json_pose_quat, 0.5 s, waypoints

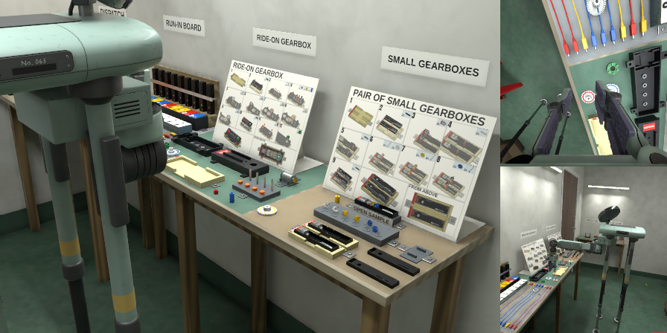R 537 555 141, 0 -1 -100, 97 -26 0, 38. Base. Camera -265 -985 628, 59 71 -37, 77 -64 -1
{"arm": {"position": [0.537, 0.555, 0.141], "rotation": [0.005, 0.794, 0.608, -0.002], "gripper": 0.038}, "base": [0.000, 0.000, 0.000]}

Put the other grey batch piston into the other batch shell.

{"arm": {"position": [0.539, 0.574, 0.141], "rotation": [-0.001, 0.766, 0.643, 0.001]}}
